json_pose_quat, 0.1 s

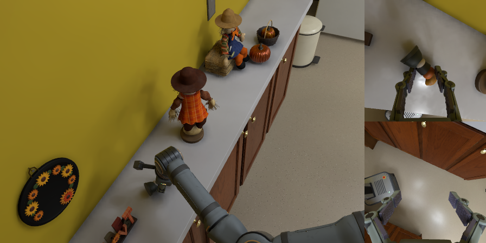R 635 -229 90, 18 39 -91, 93 -37 2, 106. L 496 660 43, 30 16 -94, 88 -42 21, 46. Camera -58 639 999, 63 -9 -77, -27 -96 -10
{"right": {"position": [0.635, -0.229, 0.090], "rotation": [0.112, -0.807, -0.550, -0.186], "gripper": 0.106}, "left": {"position": [0.496, 0.660, 0.043], "rotation": [0.015, 0.824, 0.539, 0.172], "gripper": 0.046}}

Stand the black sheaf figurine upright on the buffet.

{"right": {"position": [0.635, -0.230, 0.090], "rotation": [0.113, -0.806, -0.550, -0.187]}, "left": {"position": [0.496, 0.660, 0.042], "rotation": [0.016, 0.827, 0.536, 0.172], "gripper": 0.037}}
